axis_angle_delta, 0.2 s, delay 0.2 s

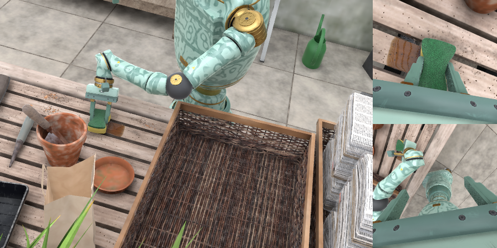R 471 -61 437, 0 0 -100, 0 -100 0, 110. L 564 105 27, 29 41 -86, 81 -58 0, 42. Camera 1096 1272 1217, -46 -58 -67, -85 51 15

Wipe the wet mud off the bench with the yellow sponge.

right position: 0.0 0.0 0.0
left position: -1.8 1.9 -0.2; rotation: -0.97 -0.15 0.18 0.1; gripper: 4.0
